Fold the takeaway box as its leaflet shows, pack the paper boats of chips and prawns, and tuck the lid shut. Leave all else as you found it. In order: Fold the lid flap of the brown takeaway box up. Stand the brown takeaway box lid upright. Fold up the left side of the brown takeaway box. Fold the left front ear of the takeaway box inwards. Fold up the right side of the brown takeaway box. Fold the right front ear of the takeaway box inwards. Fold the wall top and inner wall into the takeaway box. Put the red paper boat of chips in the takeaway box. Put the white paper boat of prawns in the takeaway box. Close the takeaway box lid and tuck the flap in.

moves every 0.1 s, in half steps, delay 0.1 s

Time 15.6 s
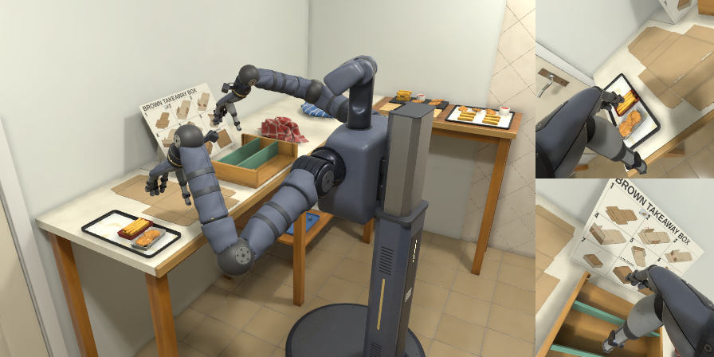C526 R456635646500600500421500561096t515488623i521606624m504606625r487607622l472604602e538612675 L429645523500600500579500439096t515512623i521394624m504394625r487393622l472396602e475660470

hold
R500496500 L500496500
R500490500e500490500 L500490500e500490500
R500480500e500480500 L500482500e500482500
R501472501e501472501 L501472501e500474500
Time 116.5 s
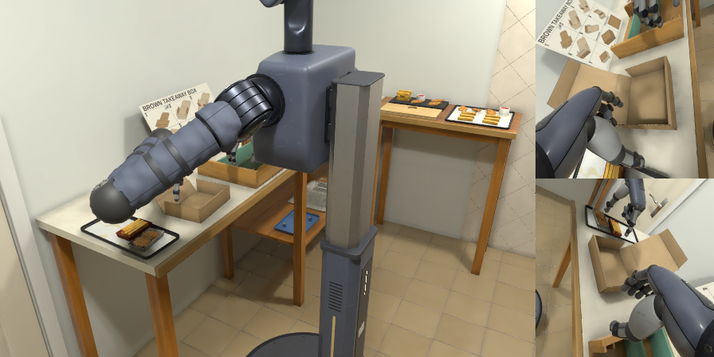C526 R473652601492600497409492459053t515513624i521581625m504581625r488582621l472584609e566593654 L426654552499600500507500400061t514505624i515401625m506457574r490459565l478461560e417609448

Lt500524489i505476487m497450540r497474543l499491532
Lt502525485i505480487m498429528r496432543l494455544
Lt500516487i503485489m500435506r497416519l489419518
Lr500438494l493429493
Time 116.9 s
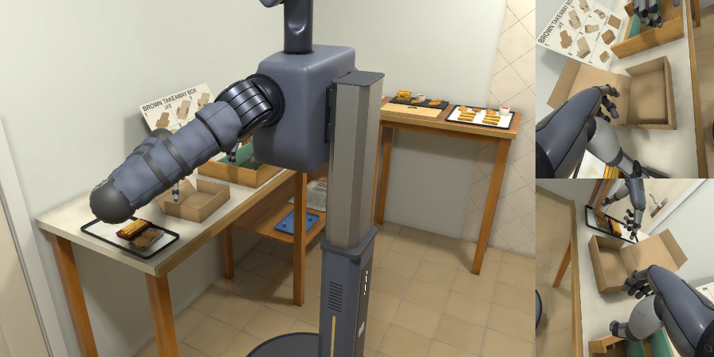C526 R473652601492600497409492459053t515513624i521581625m504581625r488582621l472584609e566593654 L426654552499600500507500400096t516529614i520378613m503410616r487432611l477449595e417609448

Lt499502496m501483493
Lr501492495l501490490
L490502496500504500500t500496504i500505504m500501502r501502503l501498498
L456514478501522499500t500497503i500503502m500501501e493464476
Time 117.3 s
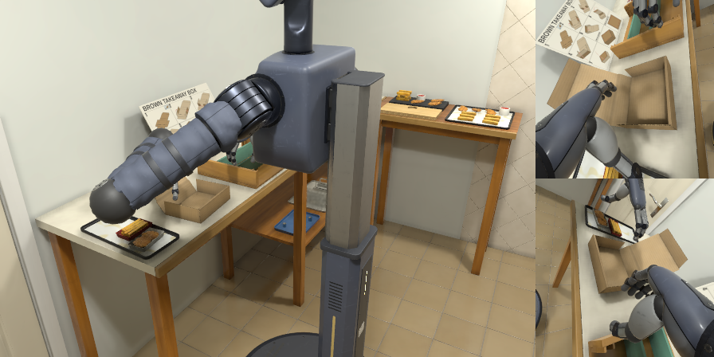C526 R473652600492600497409492459053t515513624i521581625m504581625r488582621l472584609e566593654 L426654552499600500507500400096t515536606i521370607m504371609r487371605l470380589e417609448

L421524460501540499500t500499501i500502502m500500501r500501501e492446466
L403526449501548499500t500497502i500503502m500500501r500501501
L400526449501548499500t500488508i500508505m500504502
L407524454503546500500t500498502i500502501m500501500
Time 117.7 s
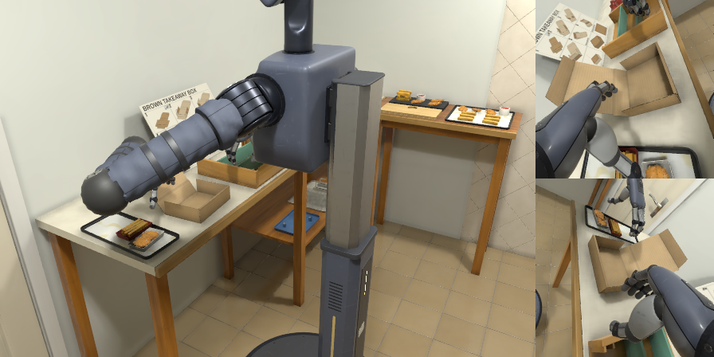C526 R473652600492600497409492459053t515513624i521581625m504581625r488582621l472584609e566593654 L412659544500600500481500402096t515533609i521374610m504372610r488373608l471379588e416601443

L421520462503542500500t500492505i500505503m500503502
L447514474501530501500t500505497i500497498m500500501
L478506488t500499500i500501500
Lt500506497i500496498
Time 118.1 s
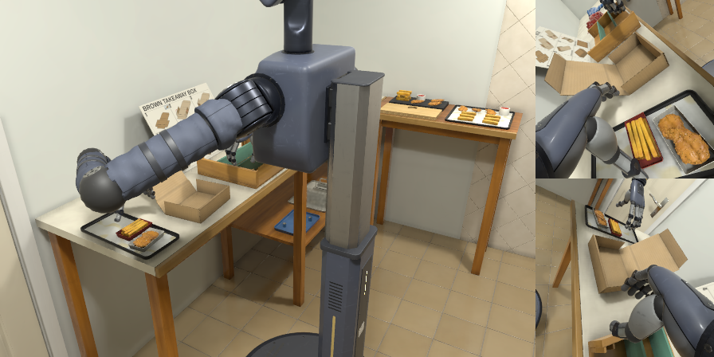C526 R473652601492600497409492459053t515513624i521581625m504581625r488582621l472584609e566593654 L395663536501600502454502411096t516526614i521379614m504375612r488374609l471379588e414601446

L500498500500500500500
hold
L500500500
L499514499500502500500t500493504i500509506m500508506r500510507l501508508
